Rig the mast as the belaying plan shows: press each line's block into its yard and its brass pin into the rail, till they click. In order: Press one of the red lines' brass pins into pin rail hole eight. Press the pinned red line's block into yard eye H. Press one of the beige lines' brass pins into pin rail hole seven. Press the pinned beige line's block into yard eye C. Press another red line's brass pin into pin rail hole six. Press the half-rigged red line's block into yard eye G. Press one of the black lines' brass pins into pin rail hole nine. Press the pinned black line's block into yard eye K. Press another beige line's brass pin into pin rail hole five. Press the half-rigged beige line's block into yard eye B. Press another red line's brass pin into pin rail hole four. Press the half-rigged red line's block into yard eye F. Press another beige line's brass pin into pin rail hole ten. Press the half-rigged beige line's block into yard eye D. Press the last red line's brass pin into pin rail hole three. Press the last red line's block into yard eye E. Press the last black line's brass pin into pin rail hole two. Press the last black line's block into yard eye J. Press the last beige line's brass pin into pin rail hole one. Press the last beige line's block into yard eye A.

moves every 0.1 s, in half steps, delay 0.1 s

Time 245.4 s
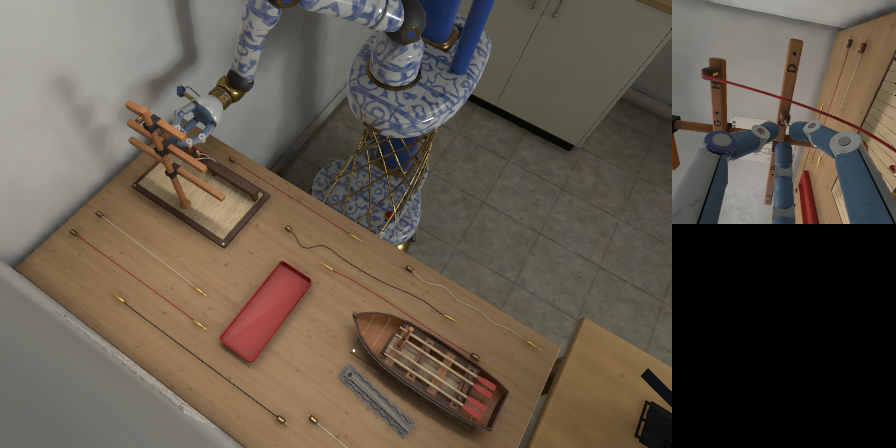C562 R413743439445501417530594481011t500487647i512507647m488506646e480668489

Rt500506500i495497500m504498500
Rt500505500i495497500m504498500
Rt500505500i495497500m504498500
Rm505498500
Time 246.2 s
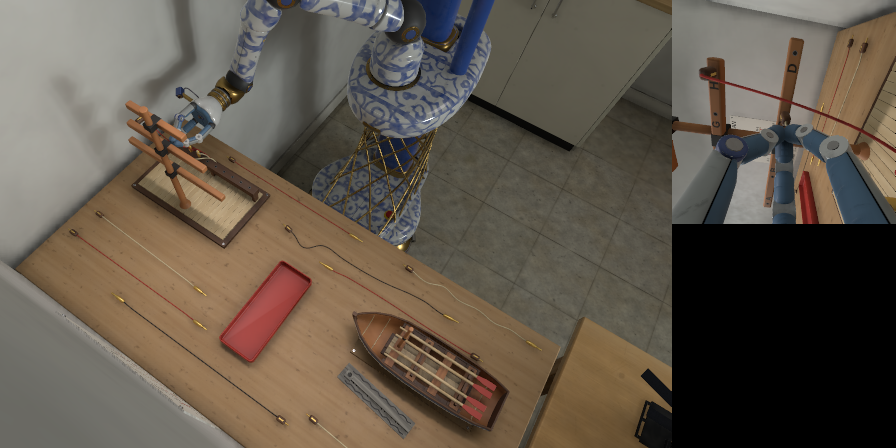C562 R412743437445501417530594481000t500494647i506504648m493504647e480668488

R489500479
R489500481
R489500483t500517490i479488485m519489486
R484498477t500529480i467480469m533481470
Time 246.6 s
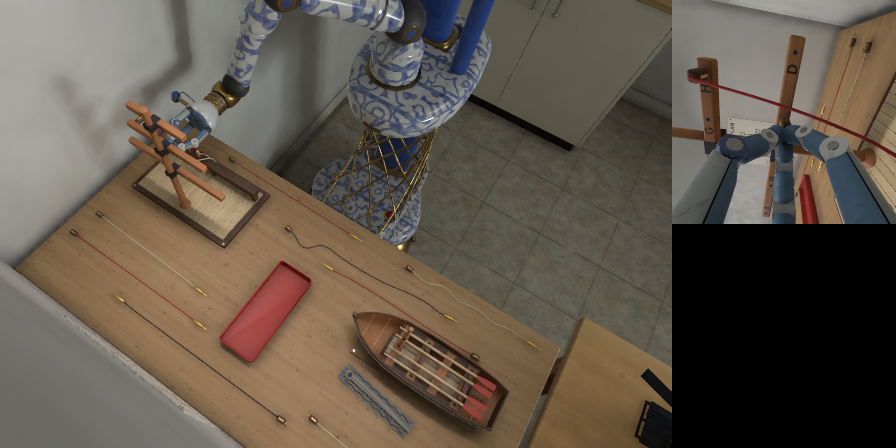C562 R410743434444501417530594481000t500494647i505504646m493504647e480669487

R484498473t500535471i461476456m540477456
R484496469
R482498467i462476458
hold
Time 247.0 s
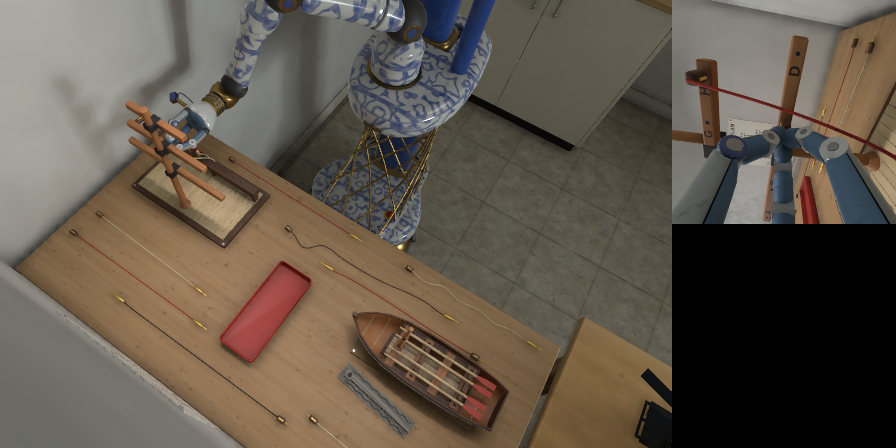C562 R409743433445501417530594481000t500495646i503504645m493503646e480670486

hold
hold
hold
hold
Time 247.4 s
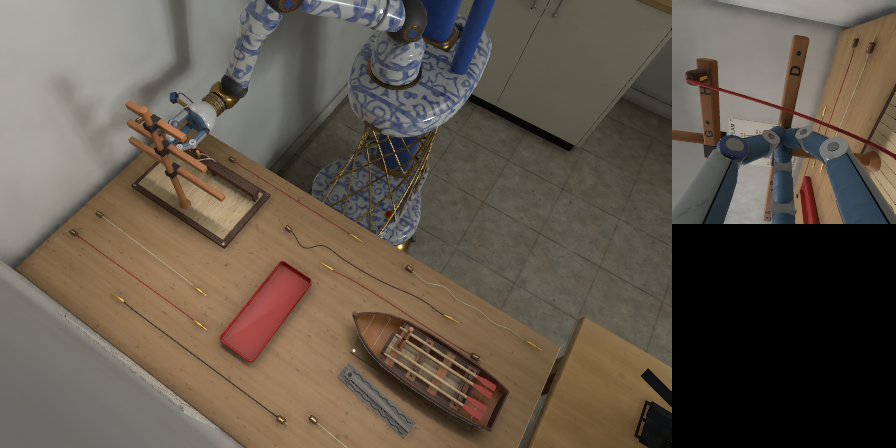C562 R409743433444501417530594481000t500495646i503504645m493503646e480670486

hold
hold
hold
hold
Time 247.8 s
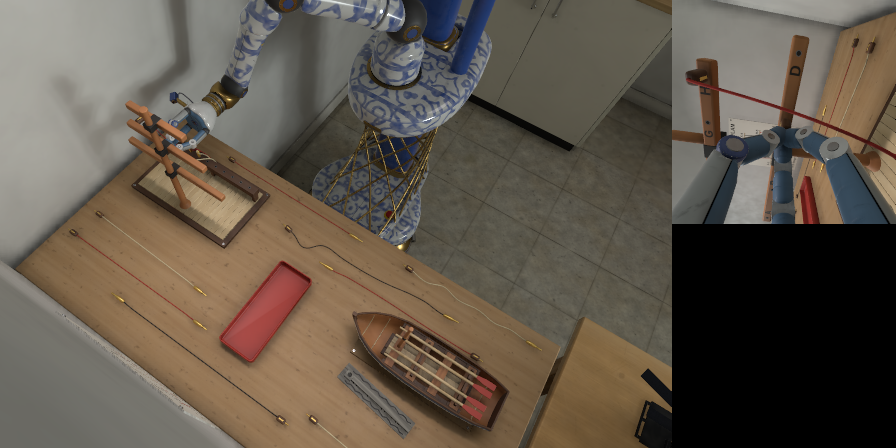C562 R409743433444501417530594481000t500495646i503504645m493503646e480670486

hold
Re495508508
R482504473e487508543
R482504475e482510567
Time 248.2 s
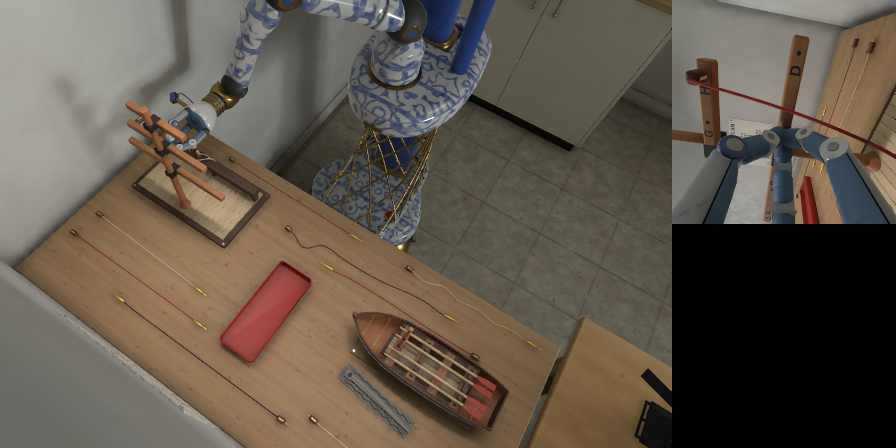C562 R409743433444500417529594481000t500495646i503504645m493503646e479670491

Re483514575
Re485520575
Re487528577
Re489536577
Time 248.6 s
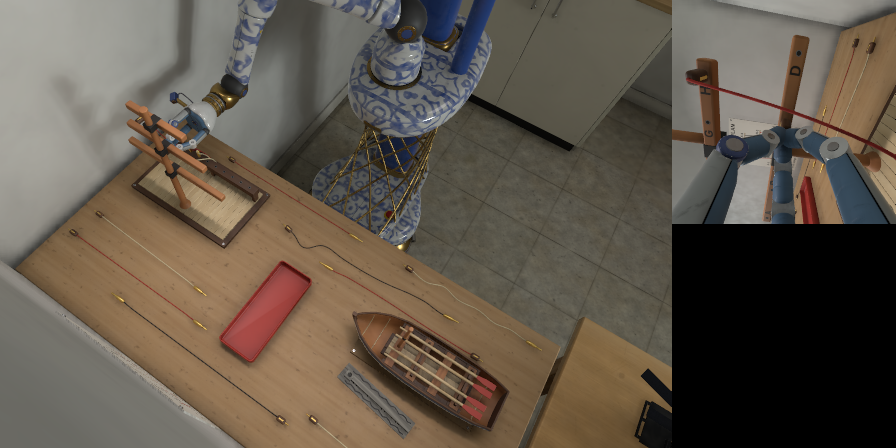C562 R410743433445500417529594481000t500495646i503504645m493503646e476672508

Re491544575
R482502477t500531475i465477463m538479461e494540559
R483502479t500518487i478485481m525487479e496524526
R487502485t500499497i499497497m505498495
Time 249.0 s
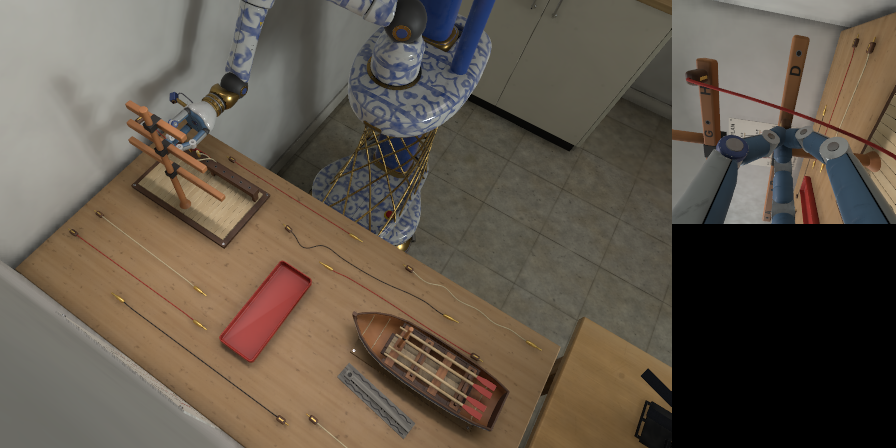C562 R410743432445501417530594481000t500495646i503504645m493502646e475678522

R491502491t500491501i509503502m495504500
R500502500t500491501i511504503
R509500515t500492502i513505505m497504501
R518500529t500497501i512505505
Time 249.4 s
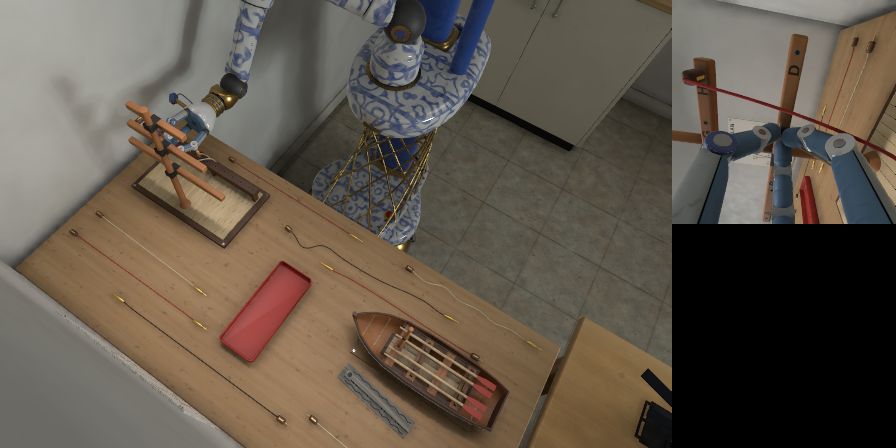C562 R410743433445501416530594481011t500485647i511506645m488506646e476678523

R527498540t500501500i504502502
R531500546i499500500
R536500554502500498500i497499499
R542496557504500498500
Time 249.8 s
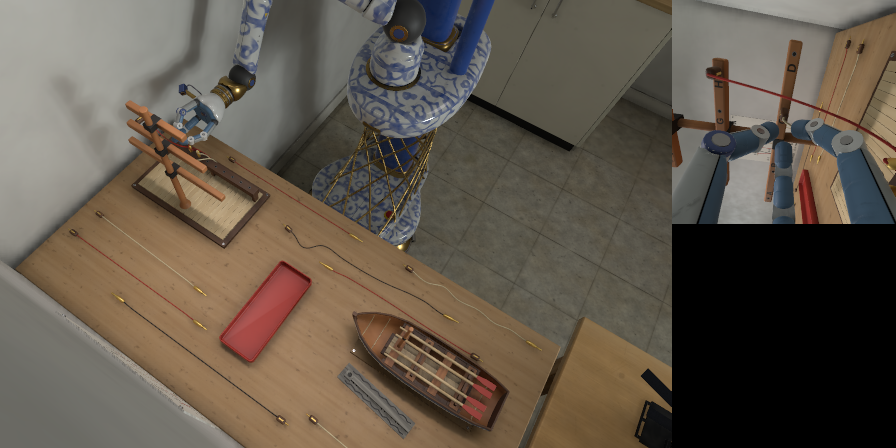C562 R416743443445502417530594482013t500486647i514508647m488507647e479674530

R550490555508498495500
R555480544513498491500
R562468530517498489500
R571454513519500487500
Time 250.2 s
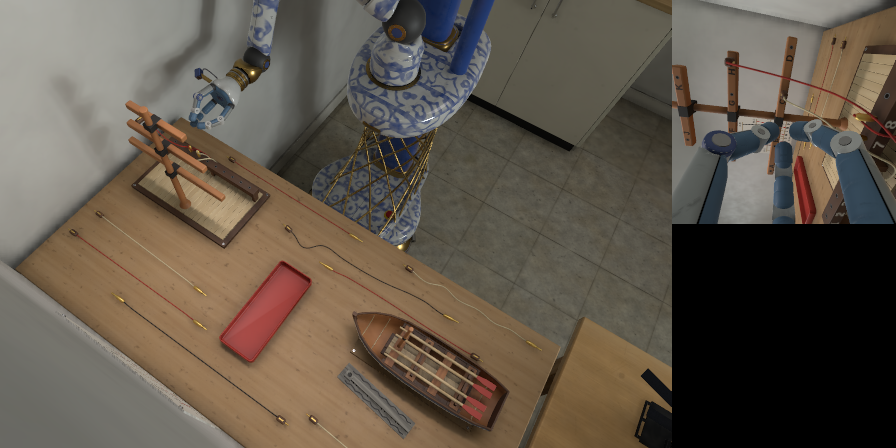C562 R428739453445512417535593490013t500486647i513507647m488507647e487660534

R578442495519498487500
R581432485521498487500
R585428480521498487500
R585430478521498485500
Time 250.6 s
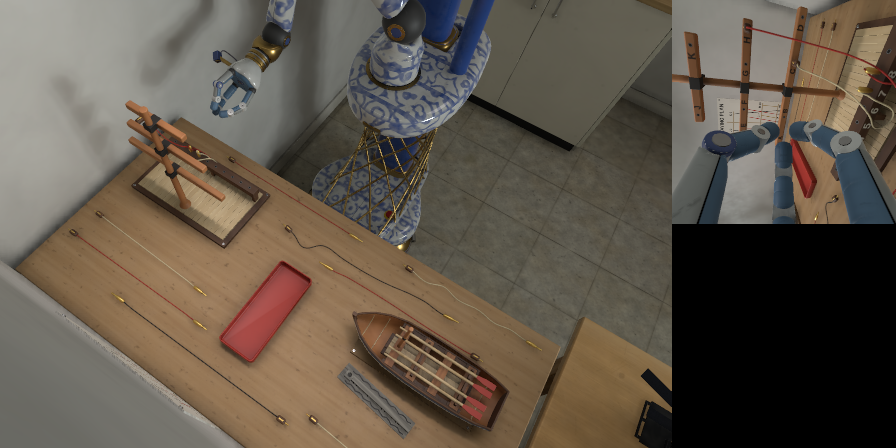C562 R444726451447529420544590503012t500486647i513507647m488507647e506636526

R585430476521498485500
R585428476521498485500
R585428476521498487500
R583432478521498487500
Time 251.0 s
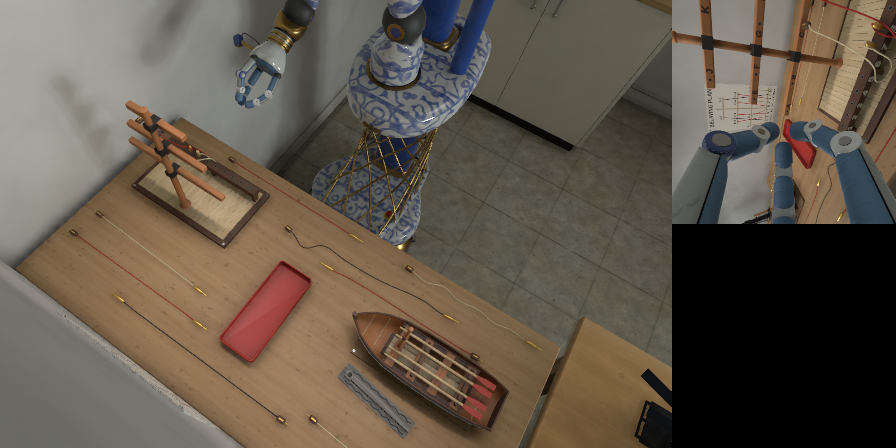C562 R462712448451546426553583516012t500486647i513507647m488507647e540619509

R585432476523498484500e699502387
R583432476523500484500e688530399
R583430478521500485500e667548421
R583428478521498485500e644558440
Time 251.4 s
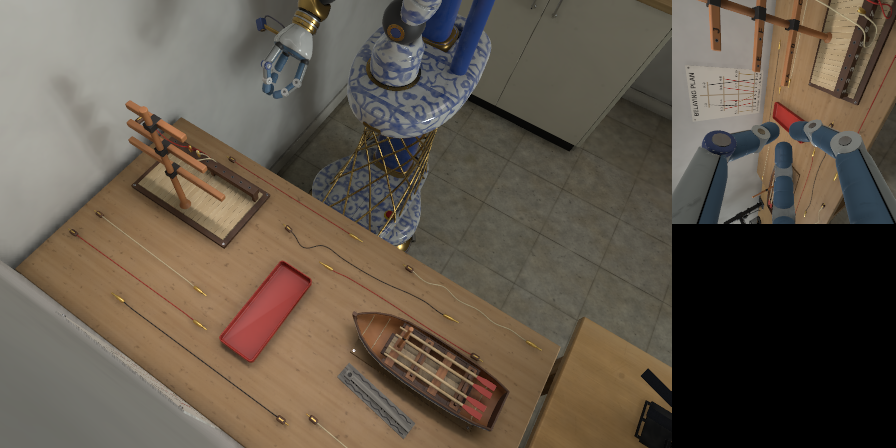C562 R479698444456561434561574528012t500486647i513507647m488507647e580623489

R583430478521498485500e615562454
R581432479521498485500e594562464
R581432481521498485500e572556471
R579434481521498485500e554550468
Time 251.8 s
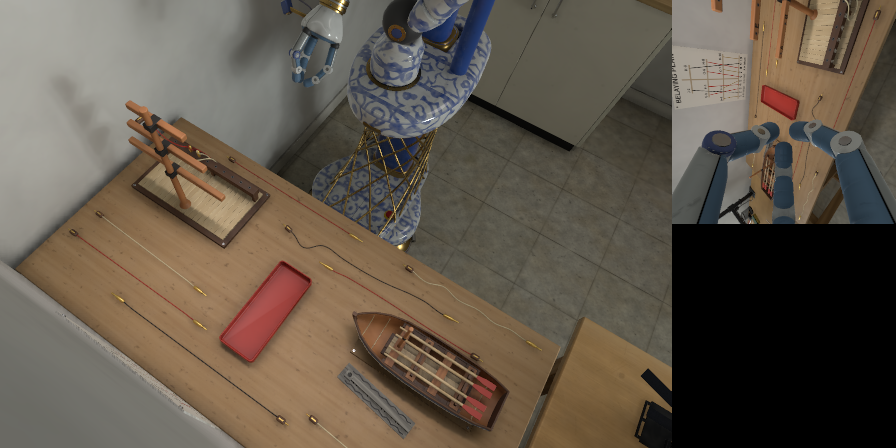C562 R496684440463575444568562539012t500486647i513507647m488507647e601637480

R569442483519500487500e534536476
R553454486515500489500e519520489
R537466490509498491500e510508497
R522478495506498496500
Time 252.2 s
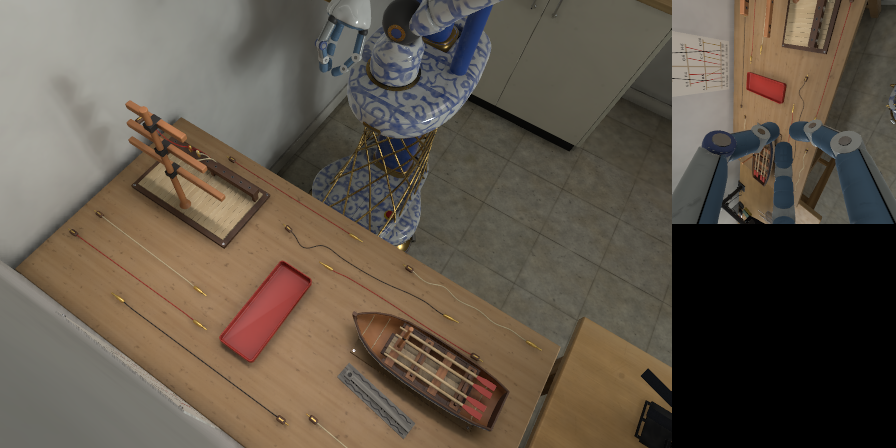C562 R507675438468582453572553544012t500486647i513507647m488507647e606642477

R510490497
hold
hold
hold
B501500500
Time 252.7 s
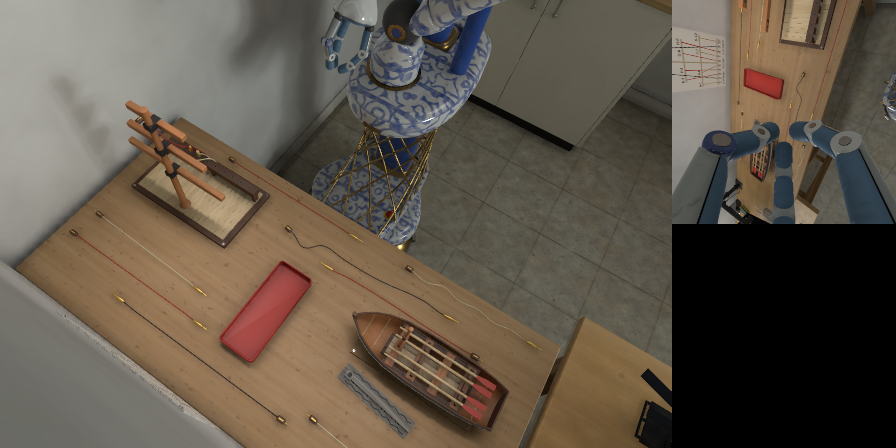C562 R510673437469583454572552546012t500486647i513507647m488507647e607642477

B506502500
B514505500
B523507500
B530509500
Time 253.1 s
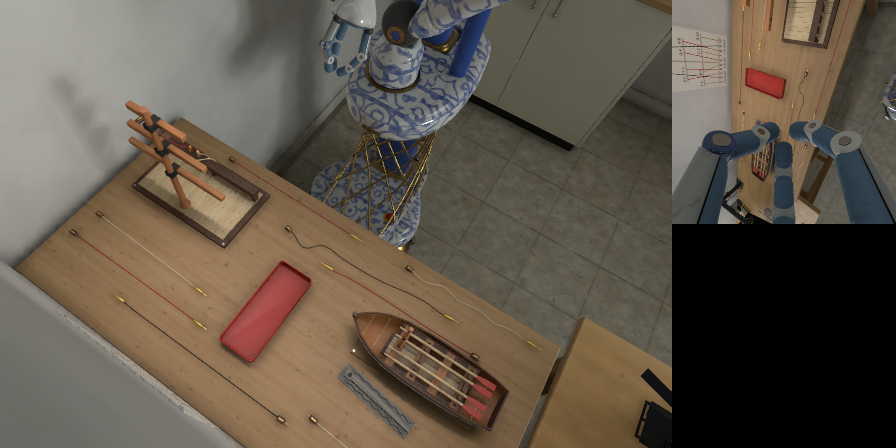C562 R508673432469583454572552546012t500486647i513507647m488507647e605642472

B536511500
B540513500
B544515500
B547515500
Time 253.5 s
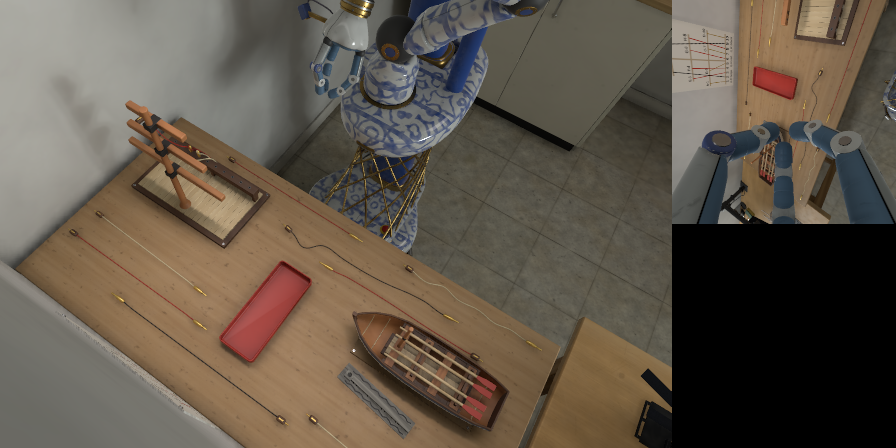C562 R503673415469583454572552546012t500486647i513507647m488507647e601642455

B548515500
B547515500
B545515500
B542514500
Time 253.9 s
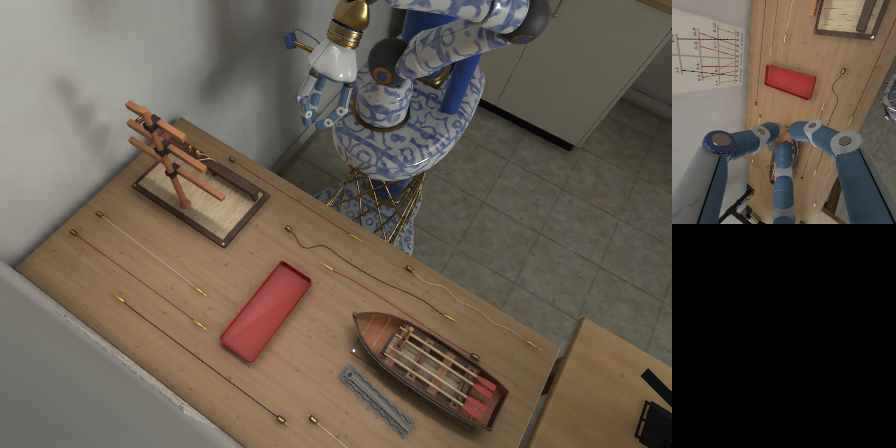C562 R498673395469583454572552546012t500486647i513507647m488507647e595642435

B537512500
B531510500
B524507500
B517505500
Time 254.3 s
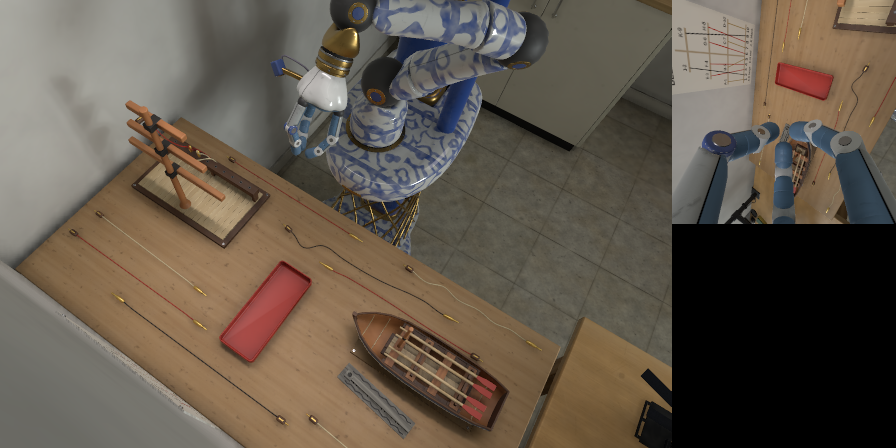C562 R494673381469583454572552546012t500486647i513507647m488507647e591642421

B509503500
hold
hold
hold
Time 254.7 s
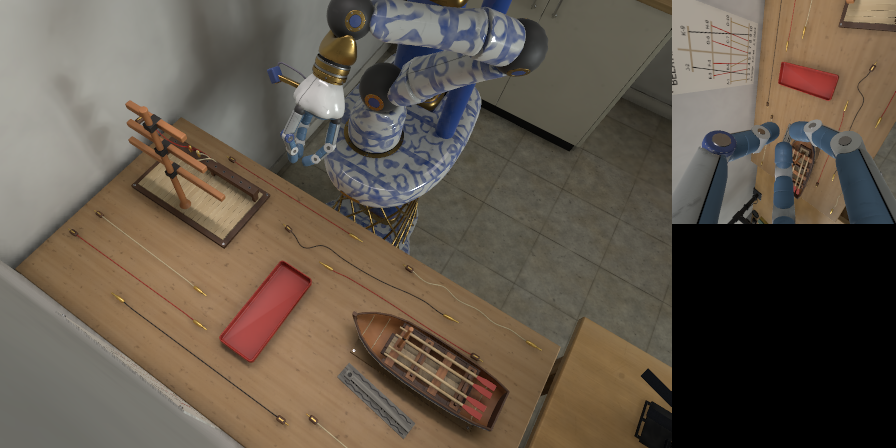C562 R494673379469583454572552546012t500486647i513507647m488507647e591642419

hold
hold
hold
Rt500499500m499501500
Rt500488504i509505504m490506504
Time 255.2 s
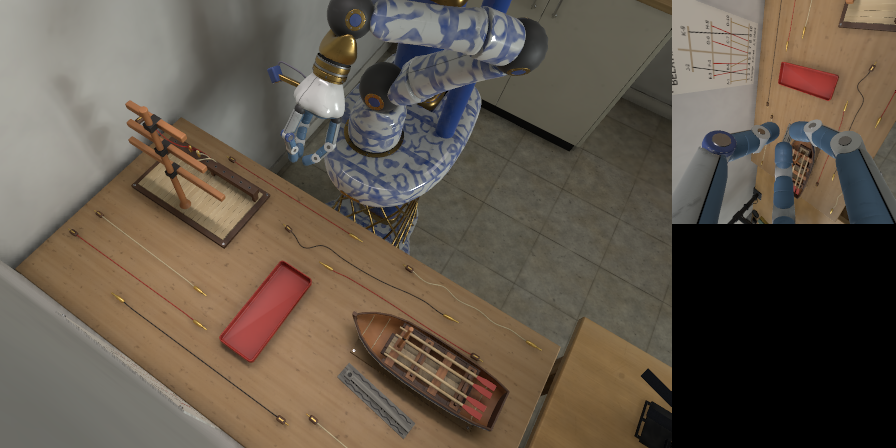C562 R493673379469583454572552546013t500486647i513507647m488507647e591642419

Rt500466507i529517507m471517507
Rt500446503i547527503m453527503
Rt500448496i548527496m453527496
Rt500466493i532518493m468519493
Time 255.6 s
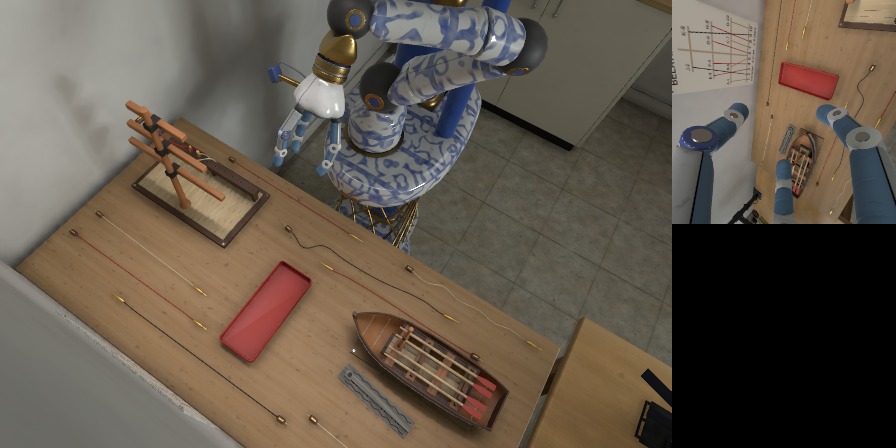C562 R493673379469583454572552546097t500442653i548528653m452527653e591642419

Ri516509494
Rt500494498
Rt500499499
hold
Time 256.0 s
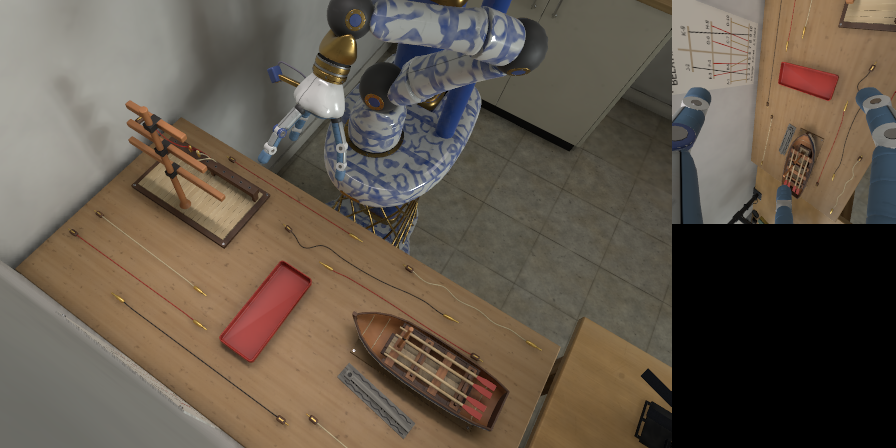C562 R493673379469583454572552546142t500418647i571541647m429541647e591642419

R500500500t500505500i497499500m503498500
R502504500502494504500t500510500i492496500m508496500
R502510498507488508500t500512500i489494500m510494500
R504516498513478513500t500510500i490494500m509495500
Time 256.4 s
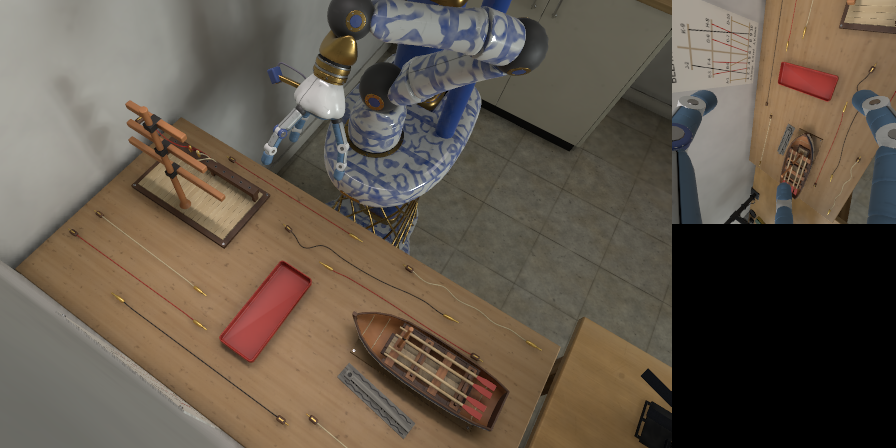C562 R494674379469583455569553550129t500428647i563537647m437537647e591643420

R506524496517470517500t500507500i490494500m509495499
R510530495521460521500t500505500i490494500m509495499
R510534493526454524500t500504500i490494500m509495500
R510536493528452524500t500506500i490494500m510494500
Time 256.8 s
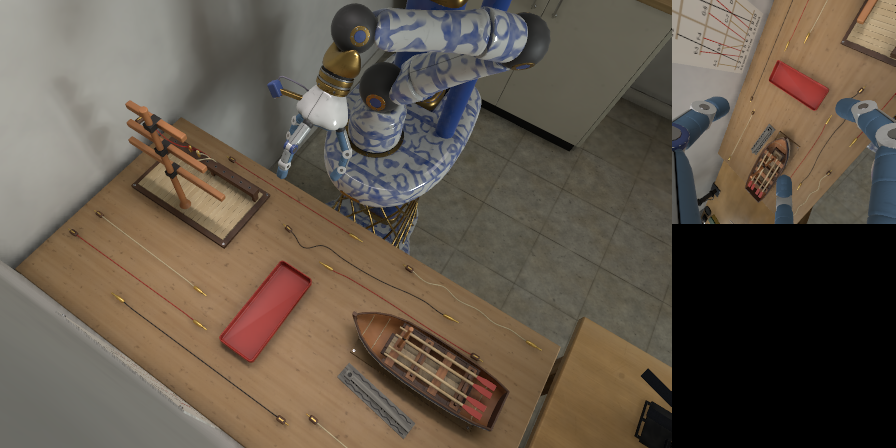C562 R495680378468585459544552573105t500436647i551529647m448530647e593642424

R512536493528452524500t500507500i490494500m510494500e509500517
R512536493526452524500t500508500i490494499m510494500e507500518
R512536493526452522500t500508500i490494495m510494496e505498520
R510536493527450520500t500508500i490494491m510494492e501492522
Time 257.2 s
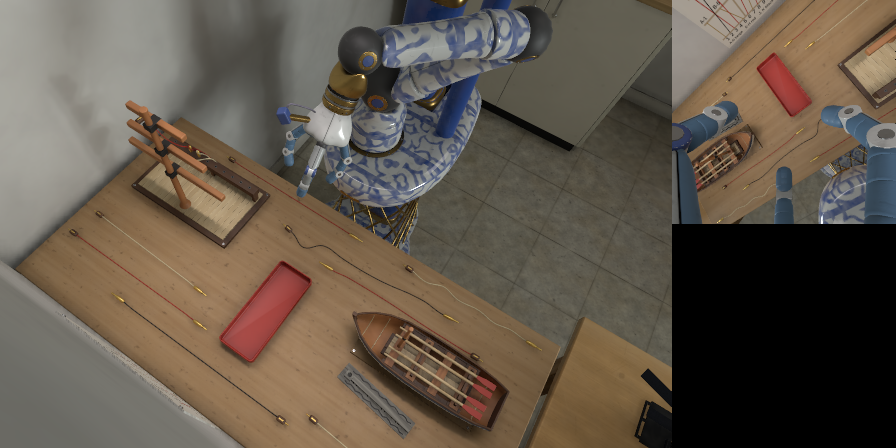C562 R498688377467587464507540592080t500446647i538522645m461523646e594642428

R510538493527450520500t500508499i489494487m510494488
R510536493527450520500t500509498i490494491m510494490e501498510
R512536493527450520500t500512493i490495495m510494494e504504502
R512536493527452518500t500512490i491495499m510494498e504502500
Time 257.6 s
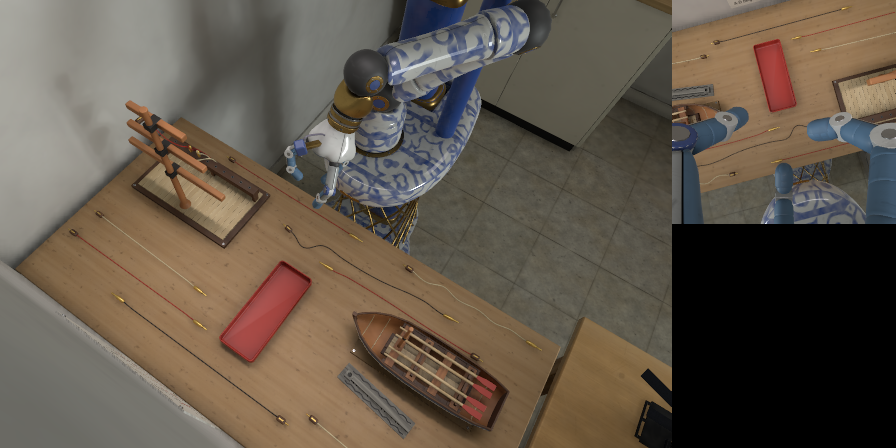C562 R500696375466589470467518593051t500458644i525514633m474515634e594641430

R510538493527450516500t500512488i495497499m505497499e500500500
R510538493529448516500t500510492i495497499m505497499e496498500
R510536493529450514500t500508497i496498500m505497500e500500498
R512536493527450514500t500506499m504498500e496496500
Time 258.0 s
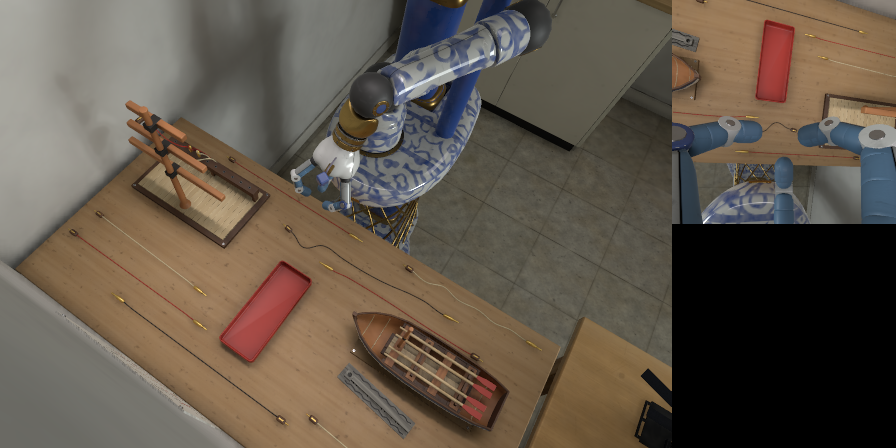C562 R502703374465590476438497578033t500471633i519511632m480511633e594641430

R512536493527450512500t500505500e498498498
R512536493529448512500t500504500e492494499
R510536493529448512500t500502500i499499499m501499499e486488501
R510536493527448510500t500504498i494496497m506497497e480482503
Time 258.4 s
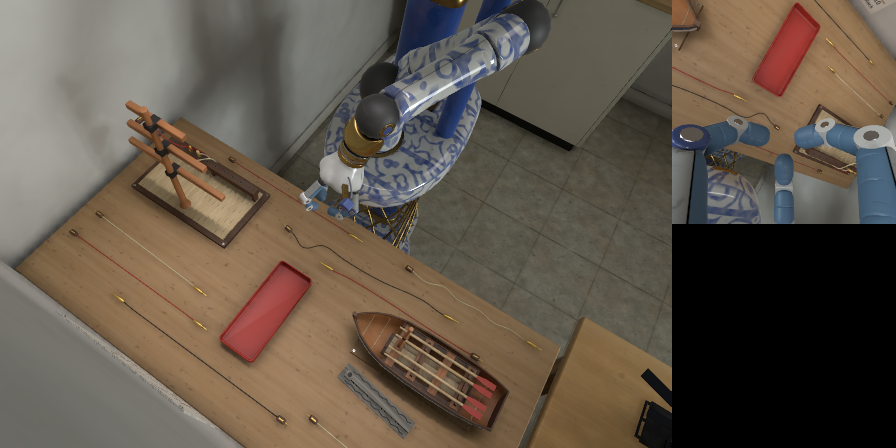C562 R504712373464592482414474543024t500478633i516510633m484510633e592639430

R510534495527450508500t500503500i501500500m500499500
R510530495525456508500t500503499i497499499m503498499
R508526495520462507500t500501501i503502501m497502501
R506518496514474505500
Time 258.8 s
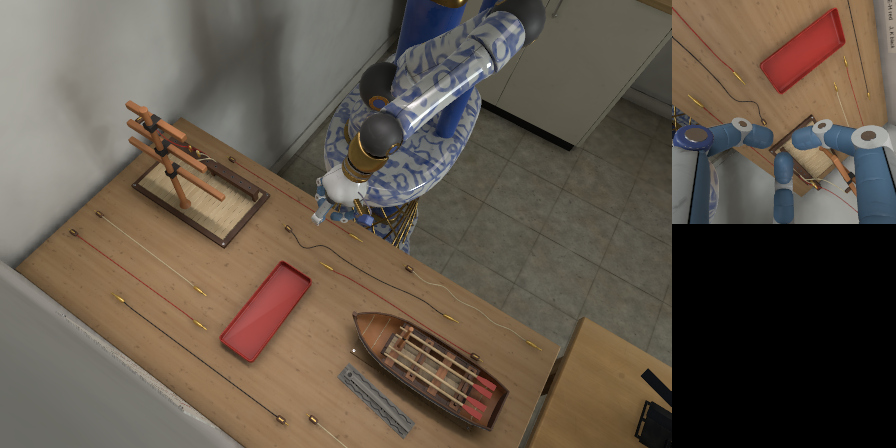C562 R506719372463592487407464508019t500481632i514508632m486508632e589636430

R502512498510484501500
R500506500504492500500
R500502500
hold
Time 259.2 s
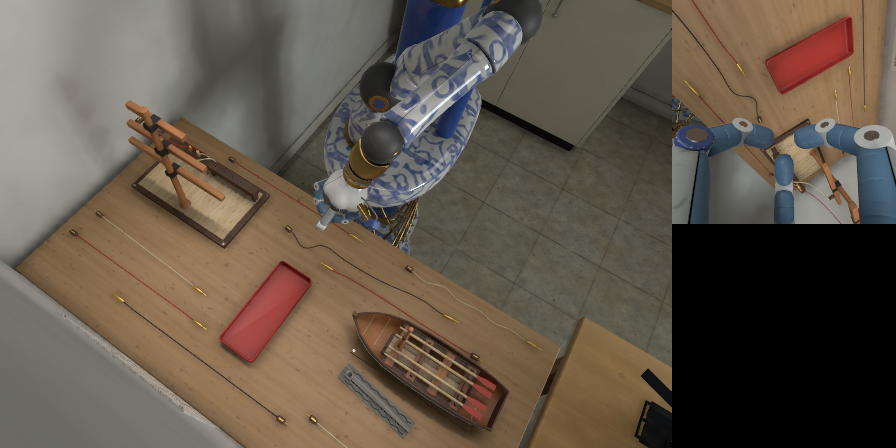C562 R506720371464592488407463499022t500481633i516510632m483510632e587635430

hold
R500504500504494502500
R502508500508488501500
R504516498512478503500
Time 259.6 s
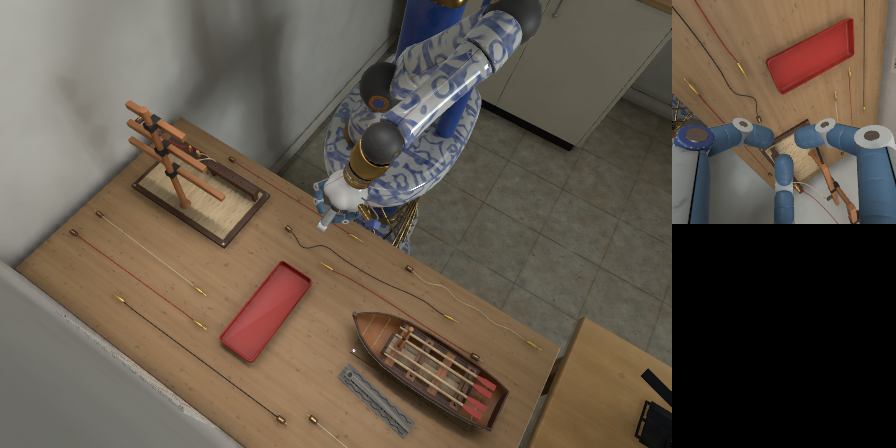C562 R507721371463592489407463494023t500481633i516510632m483510632e587635429

R506522496518468505500
R508530493524458504500
R510534493526452504500
R512536493528448502500
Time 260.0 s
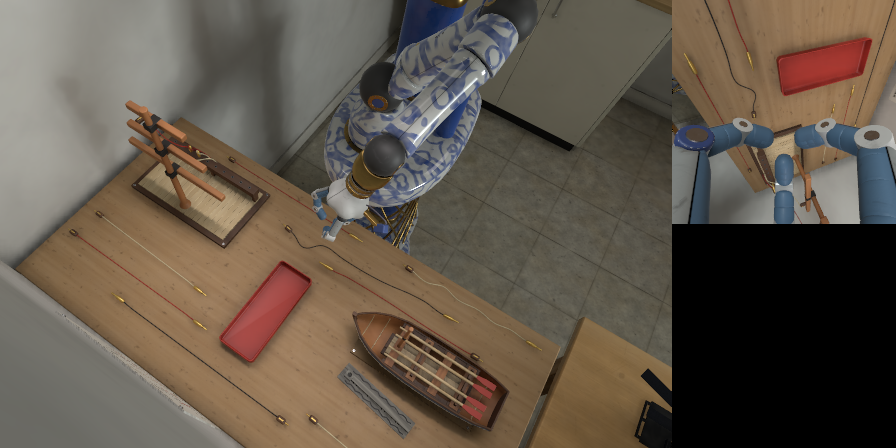C562 R508727370463593494415463462023t500481633i516510632m483510632e583633427

R512536493530446502500
R509536491528448502500
R510536493528448502500
R510536495528448500500
